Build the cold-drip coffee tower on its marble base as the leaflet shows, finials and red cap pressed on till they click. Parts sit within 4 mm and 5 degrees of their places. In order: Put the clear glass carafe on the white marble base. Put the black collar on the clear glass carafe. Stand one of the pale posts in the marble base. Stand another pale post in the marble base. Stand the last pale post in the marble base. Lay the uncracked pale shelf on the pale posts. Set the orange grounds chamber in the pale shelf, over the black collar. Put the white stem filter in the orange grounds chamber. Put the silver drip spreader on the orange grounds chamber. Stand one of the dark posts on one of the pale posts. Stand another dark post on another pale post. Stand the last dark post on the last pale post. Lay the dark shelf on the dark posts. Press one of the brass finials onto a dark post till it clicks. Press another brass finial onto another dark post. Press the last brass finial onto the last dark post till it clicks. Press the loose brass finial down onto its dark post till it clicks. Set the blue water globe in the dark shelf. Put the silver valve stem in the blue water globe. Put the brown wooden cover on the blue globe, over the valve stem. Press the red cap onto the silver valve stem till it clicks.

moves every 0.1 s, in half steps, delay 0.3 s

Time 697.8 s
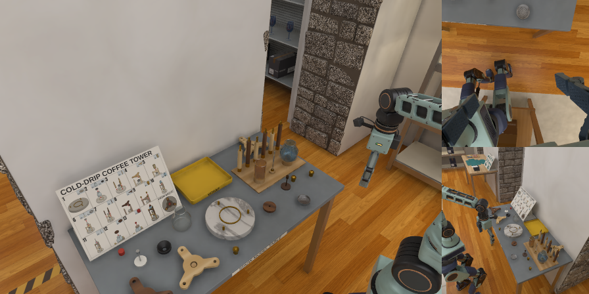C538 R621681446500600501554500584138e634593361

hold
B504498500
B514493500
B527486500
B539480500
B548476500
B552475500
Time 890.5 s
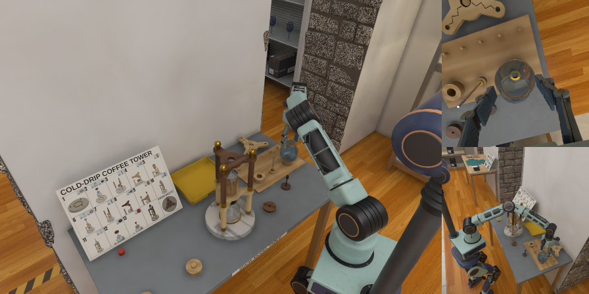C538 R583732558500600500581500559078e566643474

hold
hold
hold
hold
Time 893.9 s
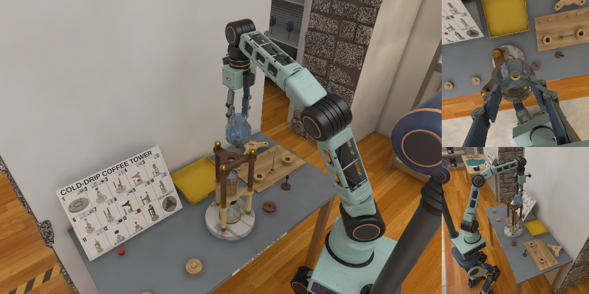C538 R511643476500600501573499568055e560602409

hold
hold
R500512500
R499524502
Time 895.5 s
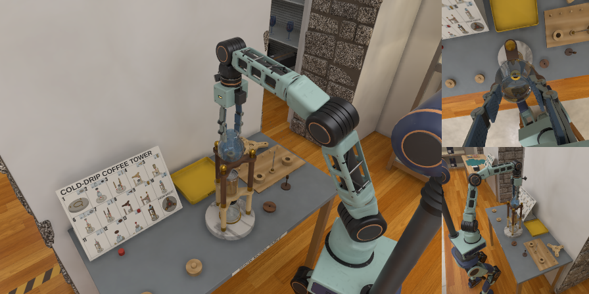C538 R506654469500600500572500569055e562601404

hold
R500506500500500500513
hold
R500504500
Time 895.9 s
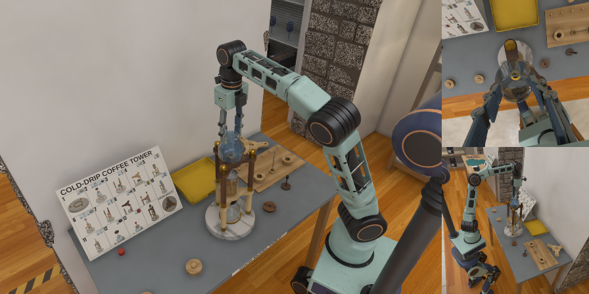C538 R506655469500600500572500569055e562601403

hold
hold
hold
R505470504
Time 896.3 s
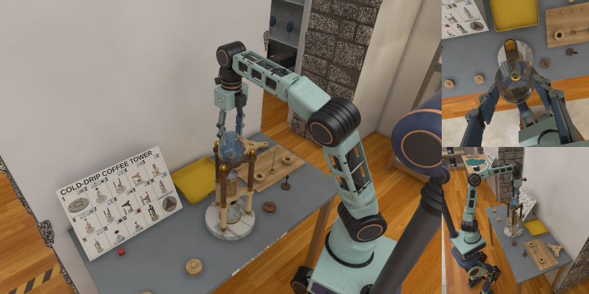C538 R506656469500600500572500569068e562601403

R511444512500500500496
R536448535502502501500
R561470558502504501493
R574496571503504503500e513496519
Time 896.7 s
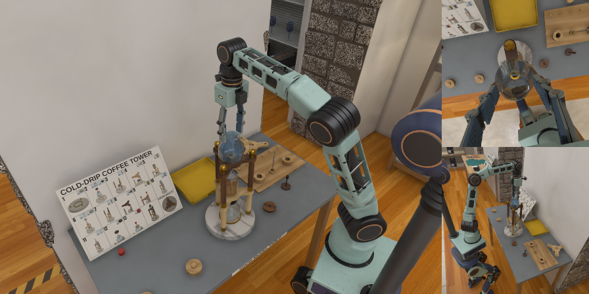C538 R507651469500600500572500569068e563601404

R571518574503504503489e512496517
R564540571503504503500e510496519
R559554567503504503494
R552566563504504501500
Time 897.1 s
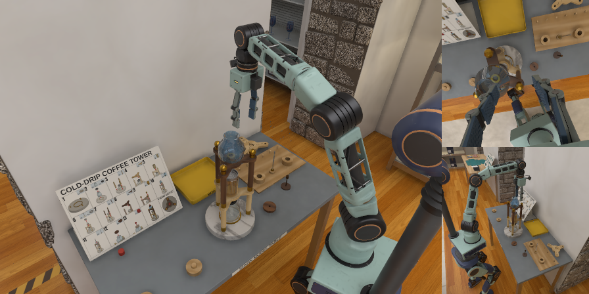C538 R519647482498600502574500567064e565600408

R546572561504504501496
R543580558504504501500
R539584556506504502496
R538584555506504502500
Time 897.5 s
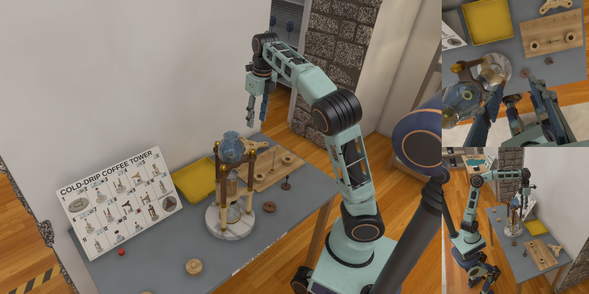C538 R532659496496600503576501565052e566600412

R538582555504504501497e477518531
R537582556503504503500e474522538
R537580556505502504500e478524542
R540580559506502502500
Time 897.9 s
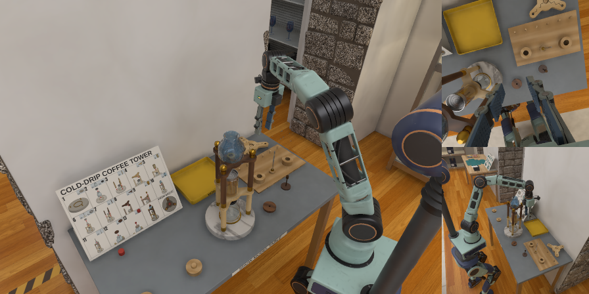C538 R540677509495600506578500563045e564602418

R540580559504504501500
R540580559504504501500
R540578559506504502497
R540578559505504504500
